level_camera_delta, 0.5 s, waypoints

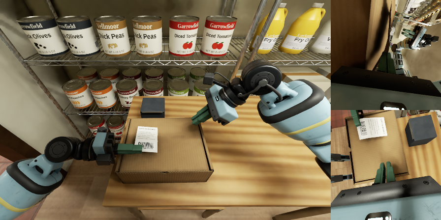R 104 323 286, -56 82 7, -2 -10 99, 5. L -87 376 208, 98 17 9, 17 -98 1, 0. Base. Head 0 44. Camera 1310, 0 69 72, 100 0 0

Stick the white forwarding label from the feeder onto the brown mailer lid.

R439505505497501483502 L499503500495500494499 B500500500 E500500
